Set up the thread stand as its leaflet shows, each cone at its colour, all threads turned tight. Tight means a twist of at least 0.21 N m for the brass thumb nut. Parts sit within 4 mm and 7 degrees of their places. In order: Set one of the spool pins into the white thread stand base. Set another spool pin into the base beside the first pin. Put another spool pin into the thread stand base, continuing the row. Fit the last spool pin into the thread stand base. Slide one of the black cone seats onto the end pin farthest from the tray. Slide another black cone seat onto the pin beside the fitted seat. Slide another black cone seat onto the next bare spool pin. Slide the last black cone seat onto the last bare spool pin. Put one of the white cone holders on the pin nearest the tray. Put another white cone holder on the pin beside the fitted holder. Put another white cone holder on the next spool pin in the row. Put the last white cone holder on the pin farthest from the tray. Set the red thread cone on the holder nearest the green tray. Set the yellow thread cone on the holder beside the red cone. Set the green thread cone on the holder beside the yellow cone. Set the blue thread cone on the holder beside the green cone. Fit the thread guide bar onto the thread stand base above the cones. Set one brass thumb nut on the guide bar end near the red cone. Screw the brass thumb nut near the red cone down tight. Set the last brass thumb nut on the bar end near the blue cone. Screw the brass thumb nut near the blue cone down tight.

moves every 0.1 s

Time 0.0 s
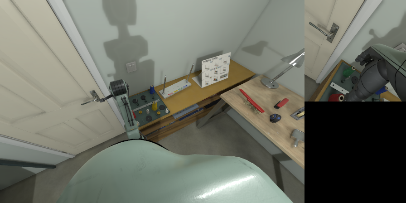C553 R439645363500600500456500590115t519487648i527625649m505626650r484626645e475655289 E474554

hold
B500500499
B500500495
B500500490
B500500485
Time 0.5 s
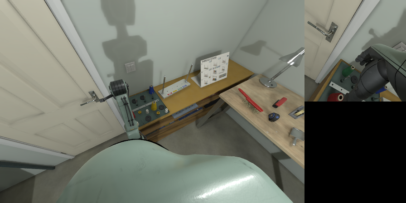C553 R439645363500600500456500590115t519487648i527625649m505626650r484626645e475655289 E474554

B500500481
B500500476
R501500500 B500500471
B500500467
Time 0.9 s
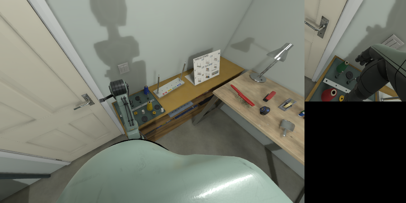C553 R439645363500600500455500590115t519487648i527625649m505626650r484626645e475655289 E474554

B500500463
B500500459
B500500456
B500500452
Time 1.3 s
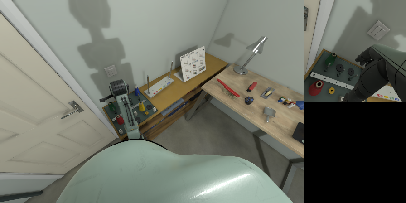C553 R439645363500600500455500590115t519487648i527625649m505626650r484626645e475655289 E474554

B500500449
R501500501 B500500446
B500500443
B500500440
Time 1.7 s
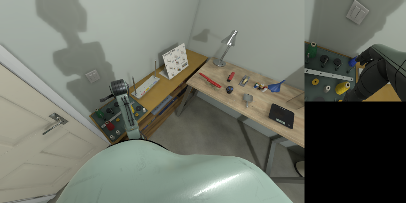C553 R439645364500600500455500590115t519487648i527625649m505626650r484626645e476655289 E474554

B500500437
B500500436
B500500435
B500500433
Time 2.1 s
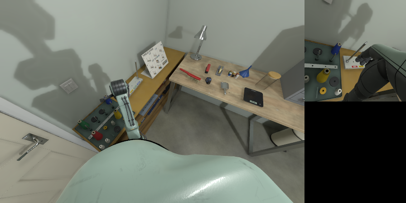C553 R439645364500600500455500590115t519487648i527625649m505626650r484626645e476655289 E474554

B500500431
B500500431
B500500431
B500500431
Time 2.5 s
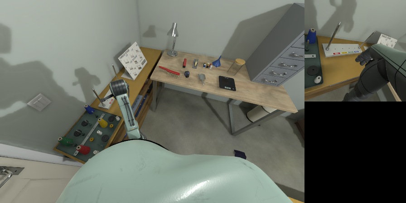C553 R439645364500600500455500590115t519487648i527625649m505626650r484626645e476655289 E474554

B500500430
B500500431
B500500433
B500500434
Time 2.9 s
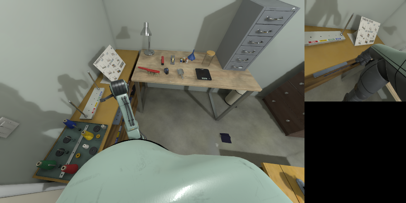C553 R439645364500600500455500590115t519487648i527625649m505626650r484626645e476655289 E474554

B500500435
B500500437
B500500439
B500500442
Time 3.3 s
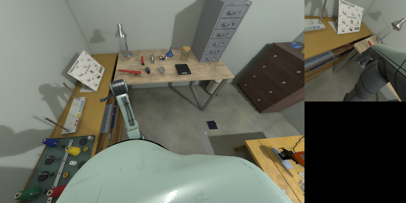C553 R439645364500600500455500590115t519487648i527625649m505626650r484626645e476655289 E474554

B500500445
B500500448
B500500451
B500500454
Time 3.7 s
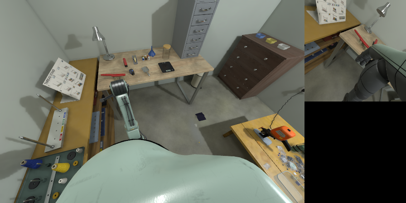C553 R439645364500600500455500590115t519487648i527625649m505626650r484626645e476655289 E474554

B500500458
R499500499 B500500462
B500500466
B500500470
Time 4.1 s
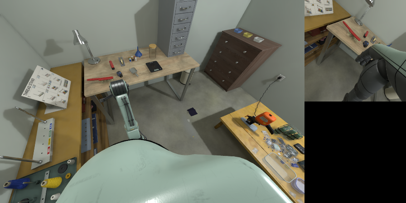C553 R439645364500600500456500590115t519487648i527625649m505626650r484626645e475655289 E474554

B500500475
B500500480
B500500484
R499500500 B500500489
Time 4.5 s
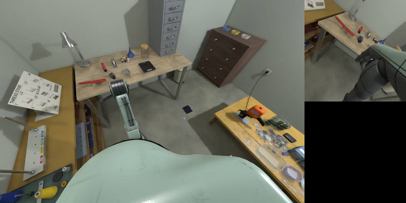C553 R439645363500600500455500590115t519487648i527625649m505626650r484626645e475655289 E474554

B500500493
B501500498
B506500500
B515500501
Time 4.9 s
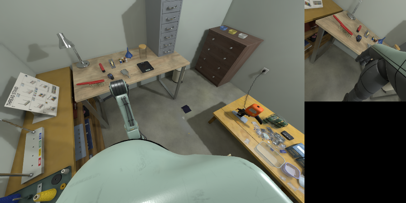C553 R438645364500600500455500590115t519487648i527625649m505626650r484626645e475655289 E474554

B525500501
R498502503 B534500501
B541500500
B548500500
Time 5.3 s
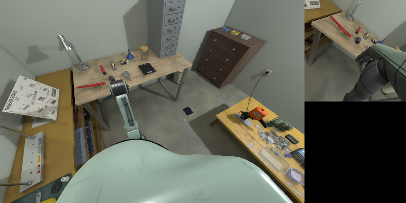C553 R438645363500600500456500590115t519487648i527625649m505626650r484626645e475655289 E474554

B553500501
B556500501
B558500501
B559500500
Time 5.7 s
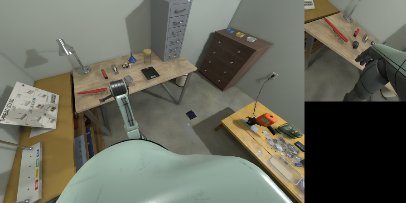C553 R438645363500600500455500590115t519487648i527625649m505626650r484626645e475655289 E474554

B558500500
B555500500
B551500501
B545500501
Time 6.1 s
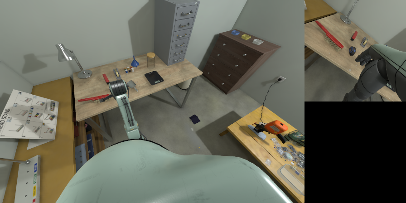C554 R439645363500600500455500590115t519487648i527625649m505626650r484626645e475655288 E474554

B538500501
B530500500
B522500500
B512500500
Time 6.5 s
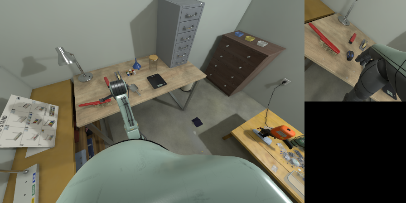C554 R439645363500600500455500590115t519487648i527625649m505626650r484626645e476655288 E474554

B504500501
B500500505
B499500511
B500500518
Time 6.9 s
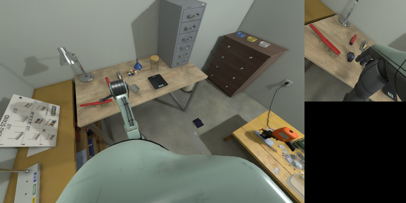C553 R438645364500600500455500590115t519487648i527625649m505626650r484626645e475655289 E474554

B500500525
B500500532
R499499499 B500500537
B500500542
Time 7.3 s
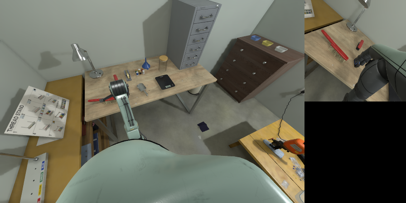C553 R438645363500600500455500590115t519487648i527625649m505626650r484626645e475655288 E474554

B500500547
B500500552
R499501500 B500500556
B500500559
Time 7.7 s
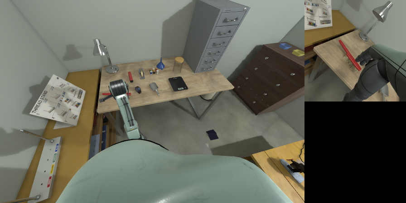C553 R438645363500600500455500590115t519487648i527625649m505626650r484626645e475655288 E474554

B500500562
B500500564
B500500566
B500500567
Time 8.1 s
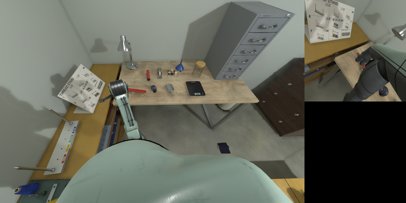C553 R438645363500600500455500590115t519487648i527625649m505626650r484626645e475655289 E474554

B500500567
B500500567
B500500566
B500500564
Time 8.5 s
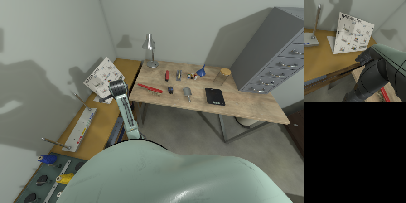C553 R438645363500600500455500590115t519487648i527625649m505626650r484626645e475655289 E474554

B500500561
B500500558
B500500555
B500500551
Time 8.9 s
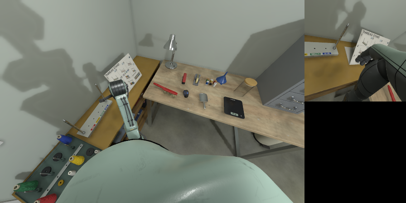C553 R438645363500600500455500590115t519487648i527625649m505626650r484626645e475655289 E474554

B500500546
B500500540
B500500535
R501500501 B500500529
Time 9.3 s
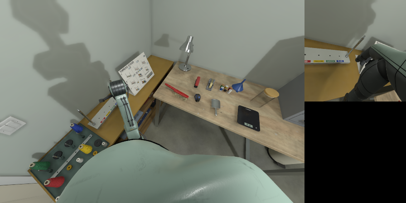C553 R438645363500600500456500590115t519487648i527625649m505626650r484626645e475655289 E474554

B500500523
B500500516
R501500500 B500500510
hold
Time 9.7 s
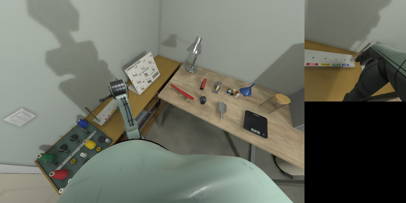C553 R438645363500600500456500590115t519487648i527625649m505626650r484626645e475655289 E474554

hold
B500500500
E509500
E533500
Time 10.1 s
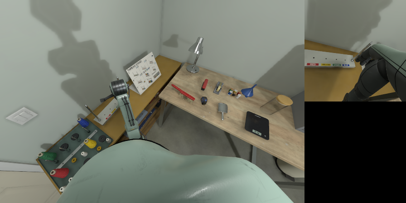C553 R441645365500600500457500590115t519487648i527625649m505626650r484626645e476655289 E475554

E566500
E598500
E620500
E628500
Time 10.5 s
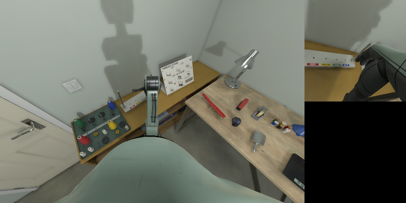C553 R500645376500600500498500600115t519487648i527625649m505626650r484626645e501655293 E499554

E620500
E598500
E565500
hold
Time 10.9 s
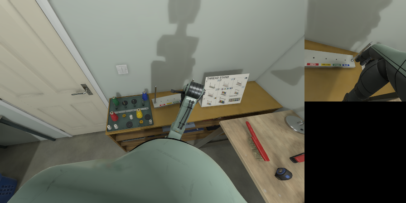C553 R555645364500600500538500592115t519487648i527625649m505626650r484626645e523655287 E522554

hold
hold
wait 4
Ri499500500m500497500
Ri497500500m500477497r500485501
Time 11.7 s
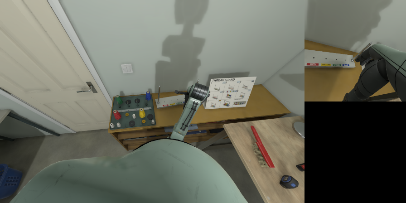C553 R559645362500600500541500591115t519487648i527625649m505625650r484626645e525655286 E524554

Ri494500500m501444479r500454492
Ri494500499m502434451r502427462
Rm502453446r503439441
Ri498501499m502481461r503469447
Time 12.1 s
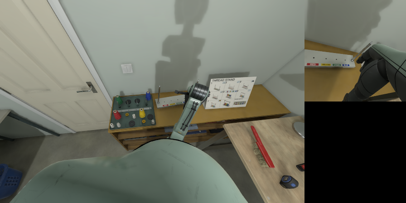C553 R559645362500600500541500591083t519487647i521621650m507556606r485554612e525655286 E524554

hold
Rm501499495r500499491
Rt500501500i499501500m500500498r500500494
R495501502t500504501i499498500m500500499
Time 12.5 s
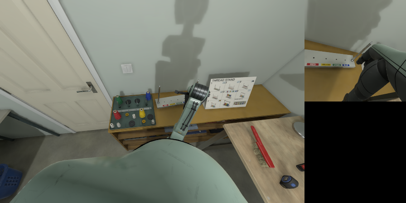C553 R559645362500600500541500591080t520487648i520620650m508553590r487548583e525655286 E524554

R488503504500499500500t500507501i500494500r500501497
R480505506500497500500t500509501i500491500
R474507507501496500500t500511501i500490500
R469509509501495500500t500511500i500490500
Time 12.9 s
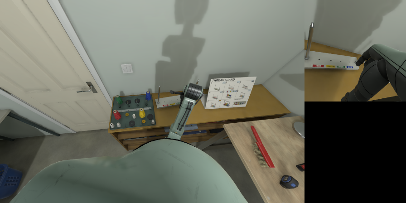C553 R551647364500600500537500593065t520497649i520611650m508553590r487548580e521656285 E524554

R464510511501494500500t500511500i500489497
R462510512501493500500t500510500i500490492
R462511513501492500500t500509497i501490487
R462511513502492500500t500510490i502491484
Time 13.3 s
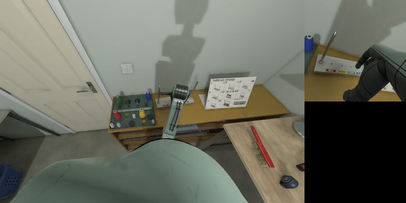C553 R534652370501600501527498596045t520510649i520596643m508553590r487548580e513658283 E524554

R462511512502492500500t501510485i502491488
R461512512501492501500t502509482i502491493
R462512513501491501500t501508488i501491498
R462512514502491501500t501508494i500497499
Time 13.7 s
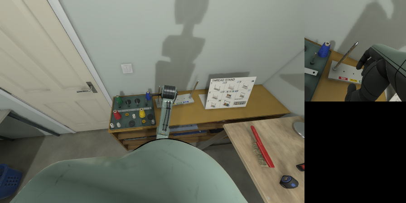C553 R517657376500600503514497599027t522523630i523584630m508553590r487548580e508659281 E524554

R463512514502491501500t500509499i500497500
R463511514502491500500t500500501i500497499m500500499
R463512515502491500500t500494501i500500501m500499500
R463512515502492500500t500496499i500499500m500500501
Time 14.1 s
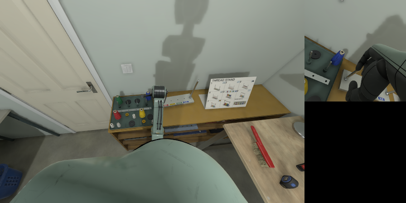C553 R500662382500600505501495600021t522526630i523581630m508552589r487548580e503659281 E524554

R464512515502492501500t501502499m500500501
R464512515502492501500t500503499
R464513516501492500500t500505500
R464513516501492500500t500502499i500498499m500500499
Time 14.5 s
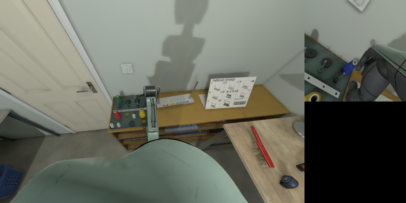C553 R484668389499600507488493599020t522527629i523581630m508552590r487548580e499659283 E524554

R464514515502493501500t501508498i502492497m500500497r500500498
R466516514502494501500t500501500i500500501m500500499r500500501
R469516514502494500500i500501500m500500501r500500501
R474517512501495500500t500499501i499505502r500500501
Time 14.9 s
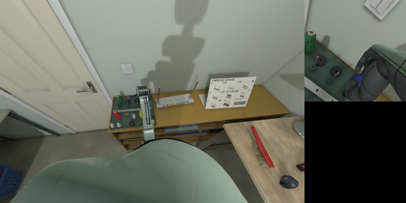C553 R468675396499600508478491597015t522531628i523579630m508552589r487548580e495657286 E524554

R479519509
R486519507501499501500t500501500
R492517504
R497514501
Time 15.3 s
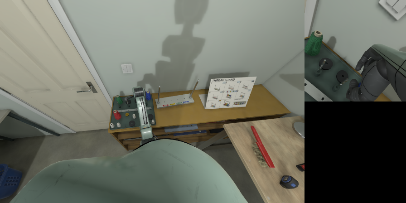C553 R461683399498600509476491597016t522532629i523581631m508552590r487548580e493657286 E524554

R499511500
R500508500
hold
hold
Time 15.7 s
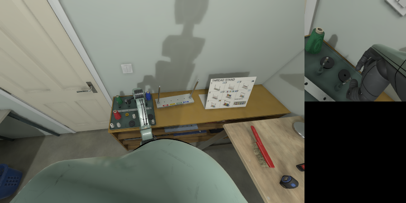C553 R461687399498600509476491597016t522532629i523581631m508552590r487548580e493657285 E524554

hold
R500508500t500502500i500497500
R500518501t500505500i501495500
R500521500500501500500
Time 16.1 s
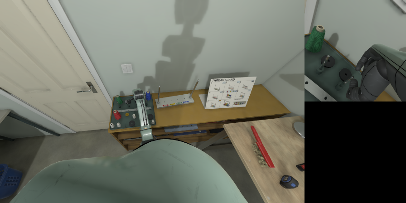C553 R461691399498600509476491597013t522533629i523579631m508552590r487548580e493658285 E524554

R500517500i501495500
R500513500i500495500
R500508500t500501500i500495500
R500504500t500502500i500495500
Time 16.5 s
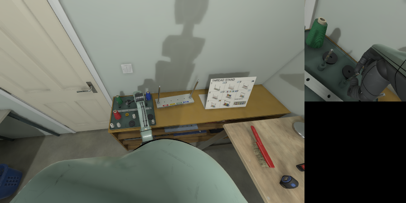C553 R461697399498600509477491597006t522537629i524573631m508552590r487548580e493658283 E524554

Rt500503500i501495500
Rt500503500i501495500
Rt500503500i501495500
Rt500504500i500495500
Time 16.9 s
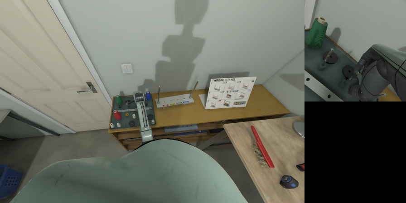C553 R461697399498600509477491597000t522540629i525567631m508552590r487548580e493658283 E524554

Rt500504500i500496500
R500497500t500500499i500499499
R500493500t500502498i500497497m500500498r500500499
R500488500t500505497i501495496m500499496r500500496
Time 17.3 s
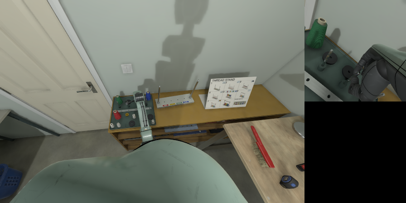C553 R461696399498600509477491597000t522541629i525565631m508552590r487548580e493658283 E524554

R500485500t501506497i501494497
R500485500m500500496r500500496
R500485500t501506498i501494498m500500496r500500497
R500487500m500500496r500500497
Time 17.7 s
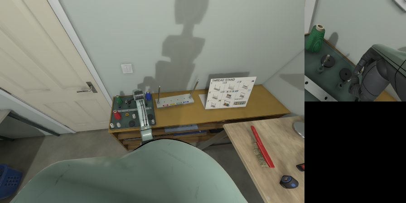C553 R461689399498600509477490597000t522542628i525564630m508552584r487549575e493658285 E524554

R500490500t501507498m500500496r500500497
Rm500500496r500501497
R500499500
Rm500500496r500501497
